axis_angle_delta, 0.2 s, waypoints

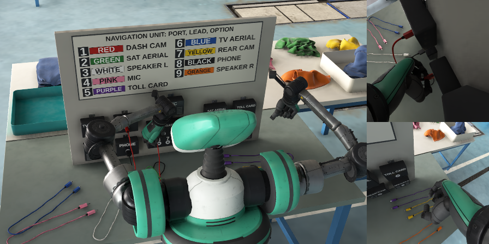R 458 -388 264, 11 40 -91, 62 -74 -25, 12, tips 17 28 106, 18 66 107, 6 43 75, -10 40 66, -21 39 60. L 599 53 125, 28 -40 -87, 2 -91 42, 0, tips 16 -37 104, 18 -58 108, 7 -45 63, -10 -44 55, -22 -41 51. Base. Camera -889 367 1272, 79 -23 -57, -25 -97 3

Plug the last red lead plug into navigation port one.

right position: 0.1 0.0 0.0; rotation: 0.07 0.99 0.09 0.1; gripper: 1.2; thumb: 0.0 -0.1 0.0; index: 0.0 0.0 -0.1; middle: 0.0 0.0 0.0; ring: 0.0 0.1 0.0; little: 0.0 0.0 0.0
left position: 0.5 -0.1 0.1; rotation: -0.25 -0.68 -0.69 0.1; thumb: 0.6 -1.7 -0.9; index: 0.5 2.0 -1.3; middle: 0.0 0.0 0.0; ring: 0.0 0.0 0.0; little: 0.1 0.0 -0.1
base: 0.0 0.0 0.0
